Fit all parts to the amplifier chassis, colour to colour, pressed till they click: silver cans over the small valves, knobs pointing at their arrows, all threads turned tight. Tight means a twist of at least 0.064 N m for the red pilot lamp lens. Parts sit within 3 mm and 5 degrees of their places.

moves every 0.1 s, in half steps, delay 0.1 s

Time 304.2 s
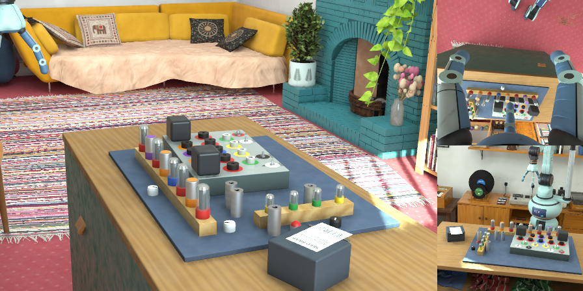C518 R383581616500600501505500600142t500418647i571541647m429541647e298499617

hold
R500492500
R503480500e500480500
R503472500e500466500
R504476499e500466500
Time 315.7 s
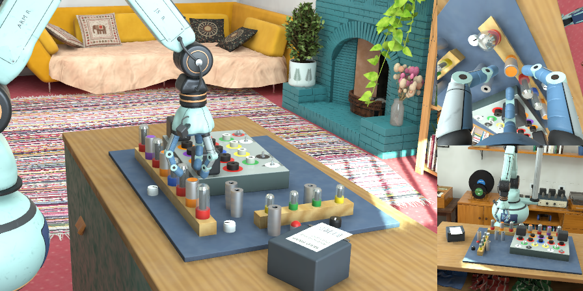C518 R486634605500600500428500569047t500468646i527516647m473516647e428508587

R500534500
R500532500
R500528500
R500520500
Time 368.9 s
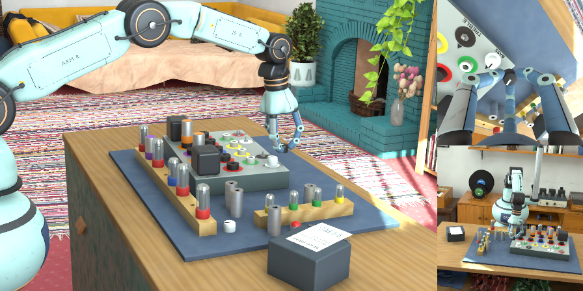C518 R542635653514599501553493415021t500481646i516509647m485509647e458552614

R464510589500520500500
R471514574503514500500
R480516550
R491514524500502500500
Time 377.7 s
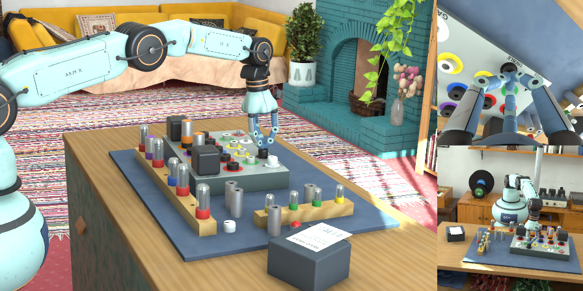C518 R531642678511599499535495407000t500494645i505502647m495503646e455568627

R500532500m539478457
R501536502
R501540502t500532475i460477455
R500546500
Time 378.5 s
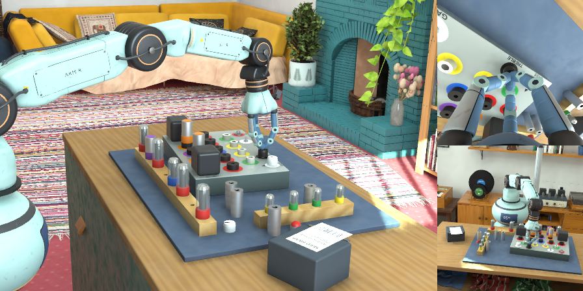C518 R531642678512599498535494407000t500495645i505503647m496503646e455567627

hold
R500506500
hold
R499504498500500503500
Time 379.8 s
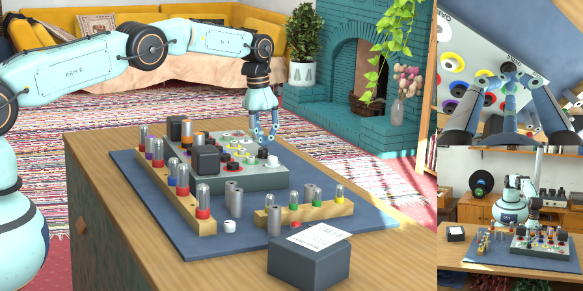C518 R531640677511599498535495407000t500495645i505503647m496503646e455567626

R528482451499496496500t500485500i511506498m488506499
R542490426499494496500t500478501i519511500m480511501
R550494413499490496500t500481503
R553498410498488494500
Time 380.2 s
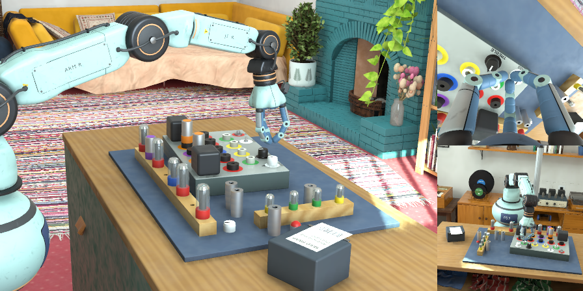C518 R537636667513599498538493408015t500482645i512506644m487507644e457560621

R555498406498488491500t500498501m496502501
R555498406498488491500
R554498405500486493500i500501500
R553500408500486493500
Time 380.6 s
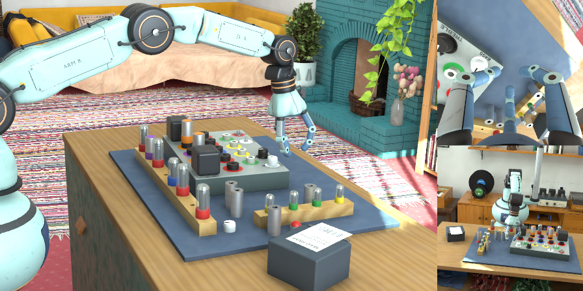C518 R549635647519598499546490412039t500472647i524513646m476513647e461555610

R553500410500488493500
R552502409500488493500t500501500i499500500m501500500
R552502409500490493500
R551504414500492493500
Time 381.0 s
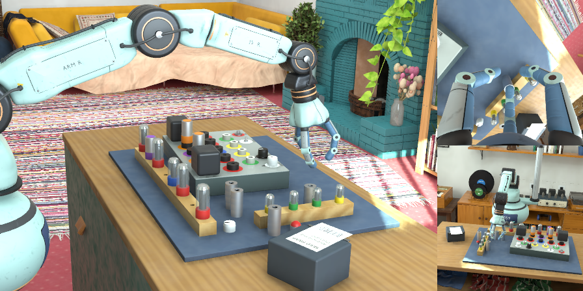C518 R561635627524597501554488417038t500473647i524514646m476513647e465555600

R539506436501494494500
R526508455
R513508478499498498500
R506510491
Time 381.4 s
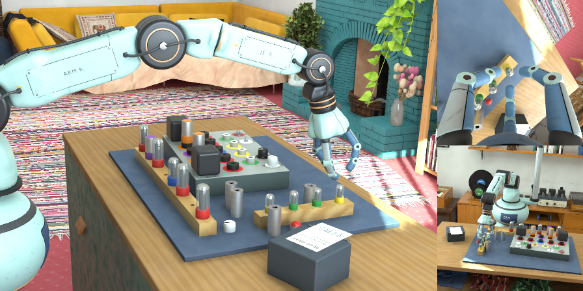C518 R570636612527596503557486419037t500474647i523514646m477513647e469560592

hold
hold
hold
hold
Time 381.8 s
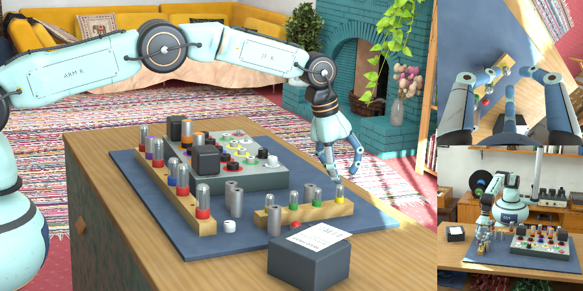C518 R571638611528596503558486420037t500474647i523514646m477513647e469561591

hold
R500508500
R501516502501500502500
R501528502
R500534500
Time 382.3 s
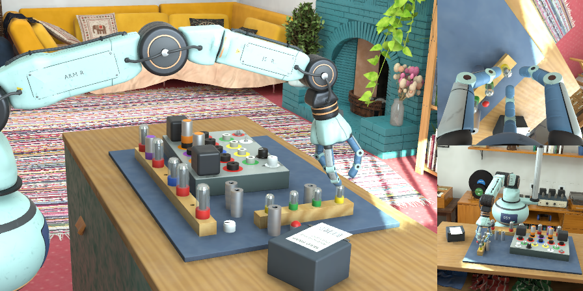C518 R571640611527596503558486420037t500474647i523514646m477513647e470562591

R500536500
R500530500
R500520500
R500512500
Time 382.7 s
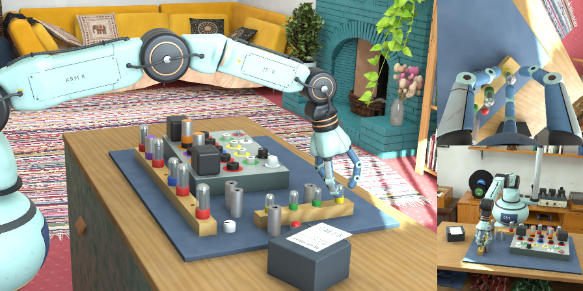C518 R571647611527596503558486419037t500474647i523514646m477513647e471566592

R500506500
hold
hold
Rt500505500i497498501m505498500
hold
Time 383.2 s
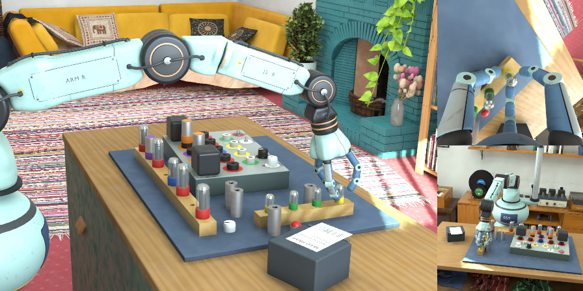C518 R571648611527596503558486419037t500474647i523514646m477513647e471566592

Rt500505500i496497500m505497500
Rt500505500i495497500m505497500
Rt500505500i495497500m505497500
Rt500505500i495497500m505497500
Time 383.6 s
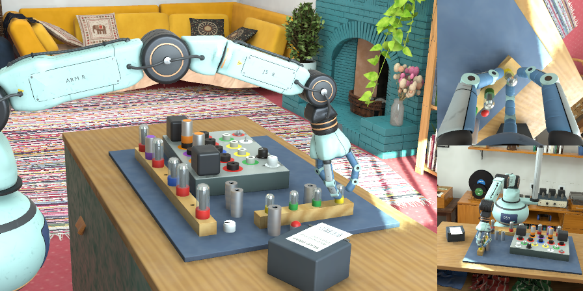C518 R571648611527596503558486419025t500480647i519511647m482510647e471566592

Rt500505500i495497500m505497500
Rt500501499i498499499m502499499
Rt500505497i493496496m507496496
Rt500509495i488493493m512493493
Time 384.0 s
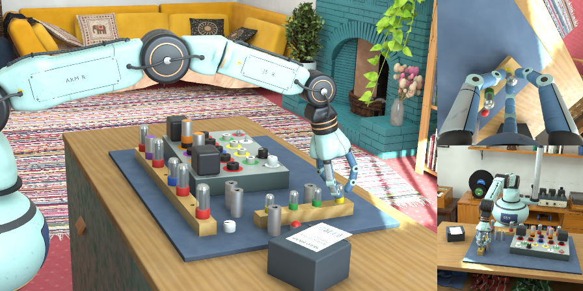C518 R571648611527596503558486419018t500484647i516509648m486508648e471566592

R500496500t500511495i486492492m514492492
R500480500
R496460505
R482450523m514492492
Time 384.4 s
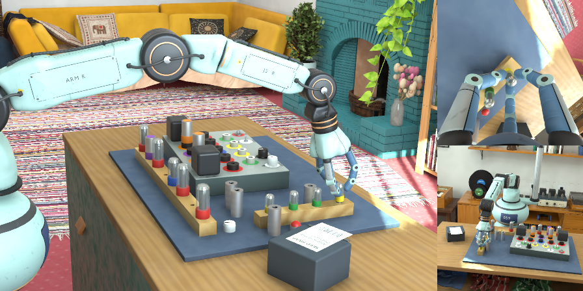C518 R571646611527596503558486419016t500485646i514508646m486508647e471565592

R465448544500498500500
R451458564500496500500
R440472577500494500500
R438484581501494502500
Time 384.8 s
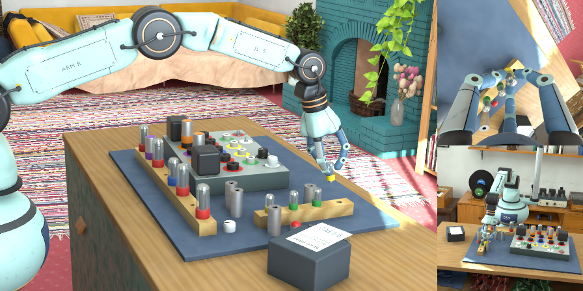C518 R564636620527596504559486420016t500485646i514508646m486508646e465553596

R440490580500494503500
R440496580498492501500
R438496581500492500500
R437496582501494502500
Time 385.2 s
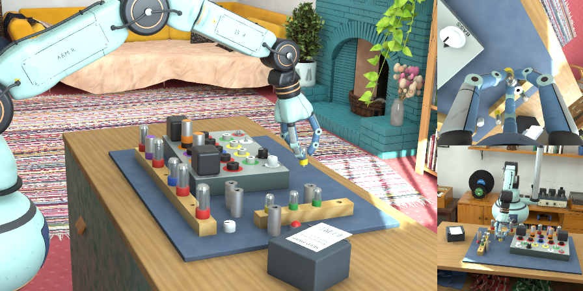C518 R550634638527596505563486424016t500485646i514508646m486508646e458543604

R438496584501494502500
R438496584500494500500
R438498581500494500500
R438498581501494502500
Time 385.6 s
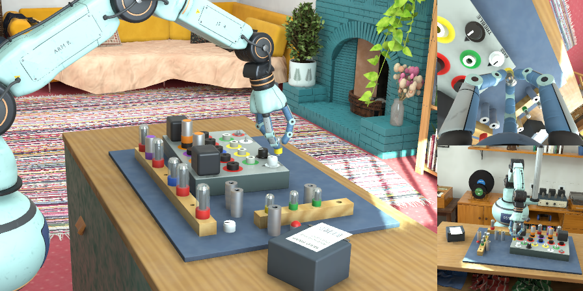C518 R536633657527596506567486427016t500485646i514508646m486508646e450538612

R438498581501494502500
R440500580501494502500
R445504574
R460510553500498500500
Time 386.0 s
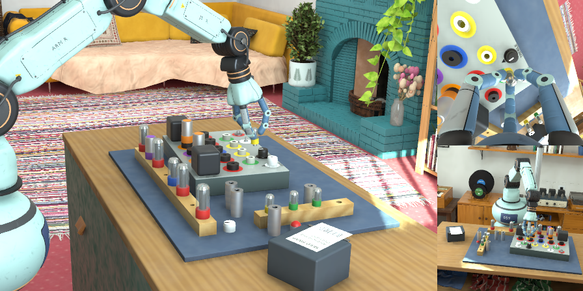C518 R524632672526596507570487429016t500485646i514508646m486508646e444536619

R477512532500498500500
R491512514
R498512504
hold
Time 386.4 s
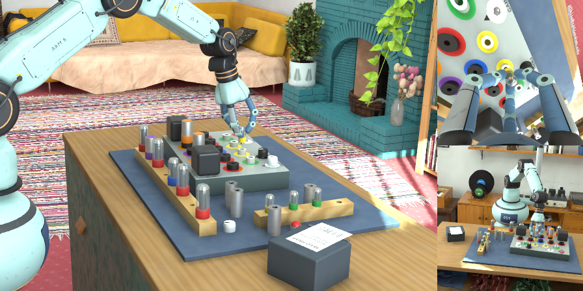C518 R517635683526596508571487431016t500485646i514508646m486508646e442538624

hold
hold
hold
hold
R502502499500500503500i488493494m514491492
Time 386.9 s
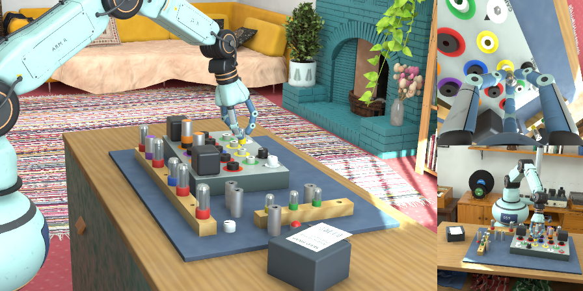C518 R517636683526596508571487430016t500485646i514508646m486508646e442538624

R502504499496500505500
R502504499496500508500
R503506500496500508500
R502506499
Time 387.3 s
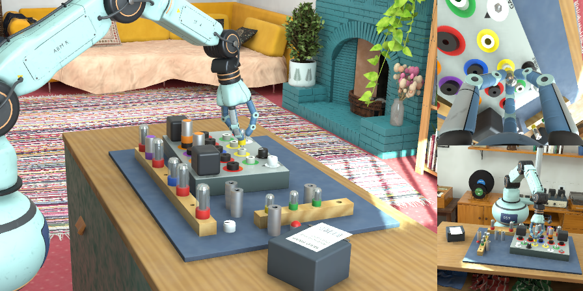C518 R517636682521598506571489431016t500485646i514508646m486507646e443541625

R502508499500500503500
R500508500
R500510500
R500508500
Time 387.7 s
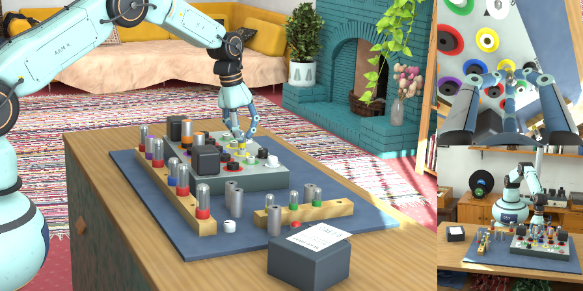C518 R517638682519598505571489431016t500485646i514508646m486507646e444543625

R500508500
R500508500
R500508500
R500508500
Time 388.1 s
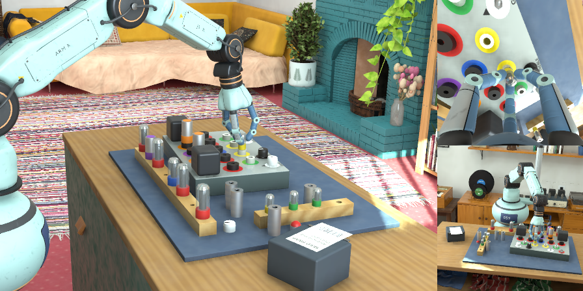C518 R517639682520598505571489431016t500485646i514508646m487507646e445544625

R500508500
hold
R500500500
hold
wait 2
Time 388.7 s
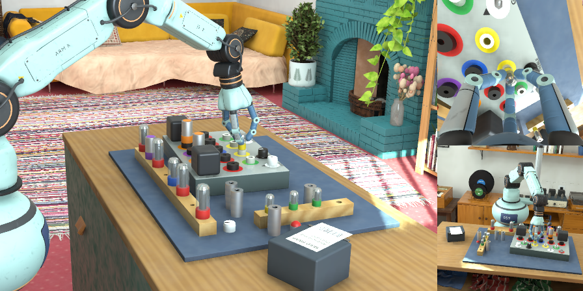C518 R517639682519598505571489431016t500485646i514508646m487507646e445543625

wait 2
R500504500t500517491i480489489m521487486
R500508500t500527482i468482475m533481471
R500512500t500533476i462478465m539477461
R500514500
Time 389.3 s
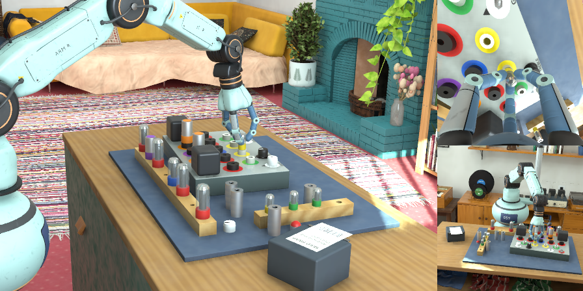C518 R517640682520598505571489431014t500486645i514508646m487507646e445544625

R500518500
R502522499t500531478i462478465m538477463
R502526499
R502530499i461478464
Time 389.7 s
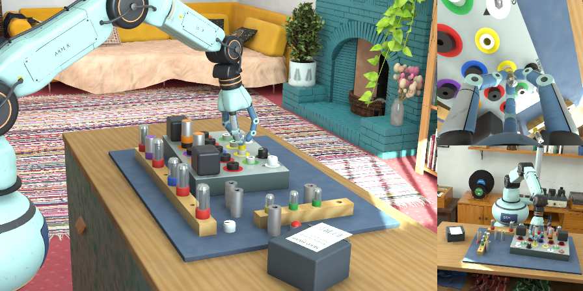C518 R517640682520598506571489431013t500487645i514508646m488508645e445544626

R502532499
R502536499
R502540499
R502544499
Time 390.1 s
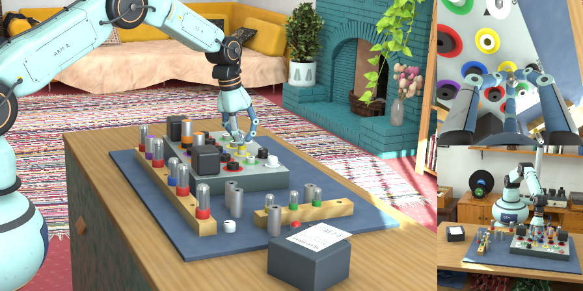C518 R517641682521598506571489431013t500487644i514508645m488508645e445544626

R502548499m537477465
R504504502498500501500
hold
hold
